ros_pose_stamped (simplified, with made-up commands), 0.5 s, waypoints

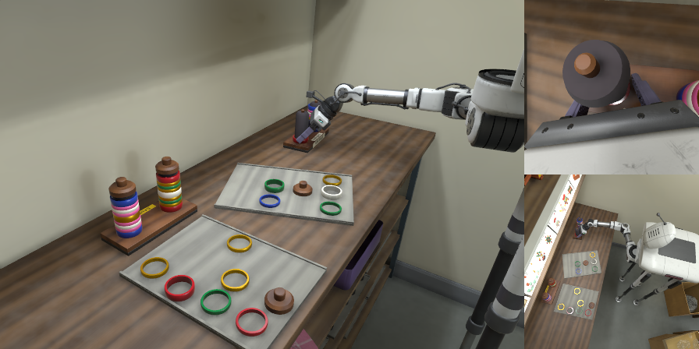R 846 -262 43, 58 27 -77, 42 -91 -1, 69. Base. Camera 241 943 588, 48 -74 -47, -83 -55 3
pose: {position: {x: 0.8457, y: -0.2619, z: 0.0433}, orientation: {x: -0.919, y: -0.201, z: -0.331, w: 0.075}}
gripper: {position: 0.0692}
base: {forward: 0.0000, left: 0.0000, turn_left: 0.000}

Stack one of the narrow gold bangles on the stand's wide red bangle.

pose: {position: {x: 0.8339, y: -0.2528, z: 0.1652}, orientation: {x: -0.916, y: -0.211, z: -0.331, w: 0.079}}
base: {forward: -0.0001, left: 0.0001, turn_left: 0.000}
